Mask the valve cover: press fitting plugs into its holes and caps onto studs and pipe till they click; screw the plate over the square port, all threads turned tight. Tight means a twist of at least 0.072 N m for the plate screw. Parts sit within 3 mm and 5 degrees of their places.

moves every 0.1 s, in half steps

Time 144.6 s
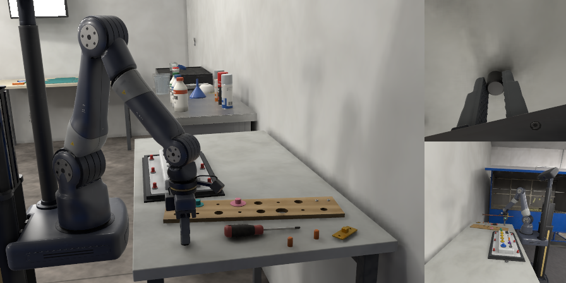C515 R481630496500600500516500401020e434506521

R496454522
R492444545
R485454573
R484470594
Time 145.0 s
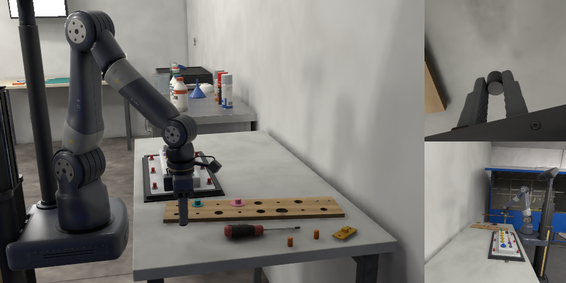C515 R480620505500600499516499401020e424503528

R481484604
R479488608
R480490606
R480490606
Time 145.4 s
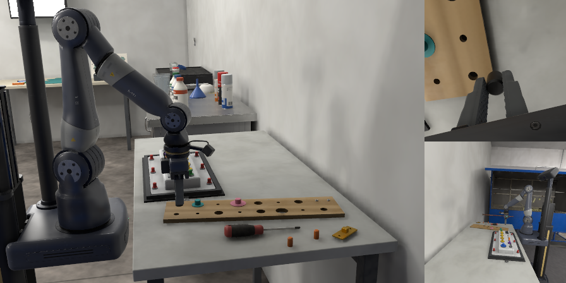C515 R475617528500600499516499401020e414501535

R481492609
R482492607
R481490609
R480490606
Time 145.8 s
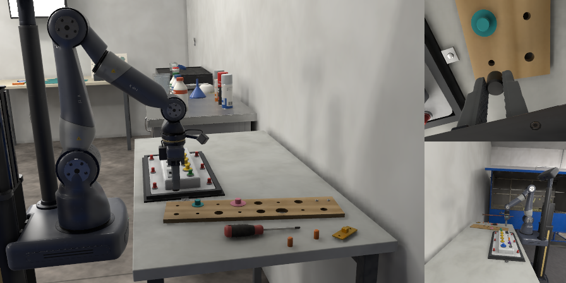C515 R471615551500600499516499401020e410501536

R480490606
R481490609
R484492608
R483492605
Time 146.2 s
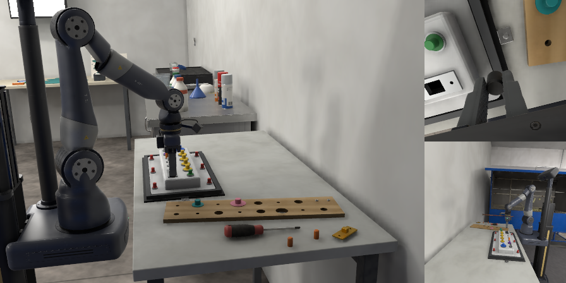C515 R467612574500600500516500401020e412501539

R482492607
R482490607500500500500
R482490607
R482492607
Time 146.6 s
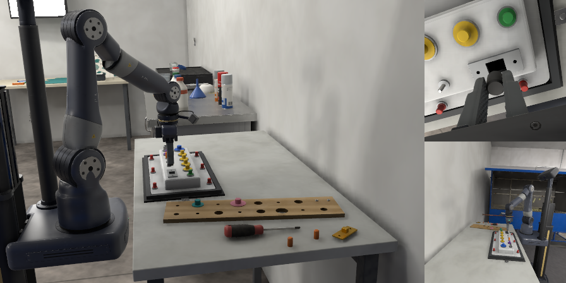C515 R463610597501600499516499401020e417502547

R482492607
R483492609
R482490607
R483490605
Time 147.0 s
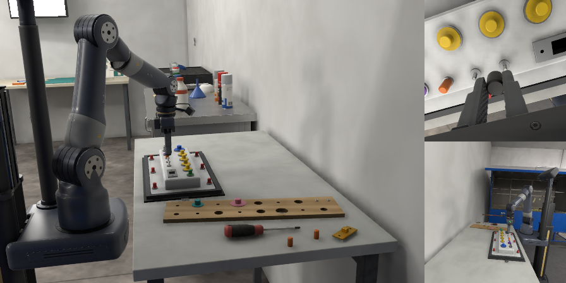C515 R459608620500600499516499401020e421505559

R483490605
R483492605
R481490604
R481490604
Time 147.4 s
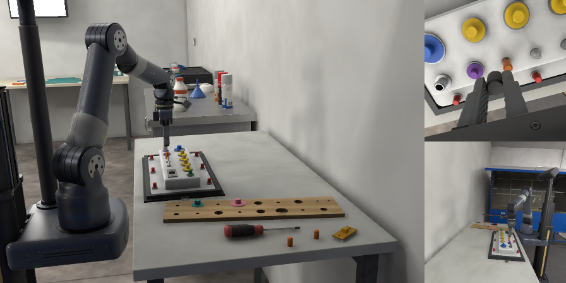C515 R455606643500600500516500401020e424511574

R483494596
R484502583
R490510553
R495514524
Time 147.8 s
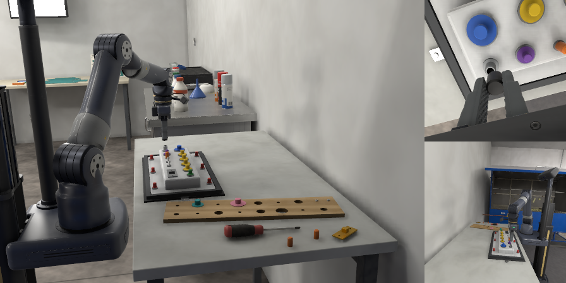C515 R451606660500600500516500401020e425519586

R499510506
hold
hold
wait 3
R500498496
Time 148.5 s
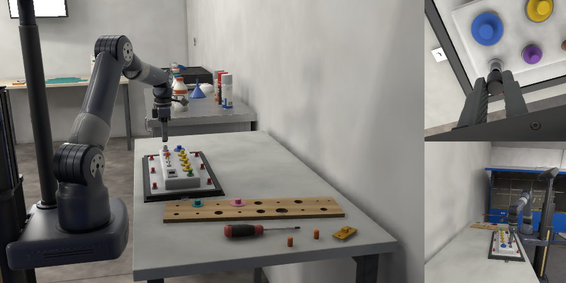C515 R451608662500600500516500401020e425519587

hold
hold
hold
R501510498
R503520499
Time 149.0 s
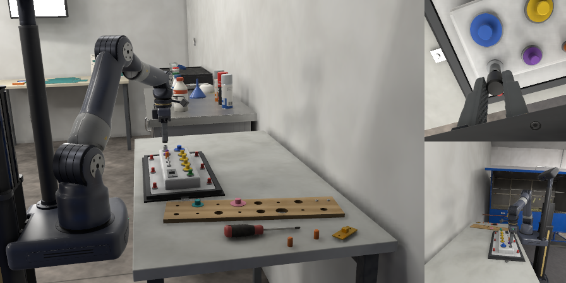C515 R451610662500600500516500401020e425519587

R501526498
R501526498
R499528497
R501530498
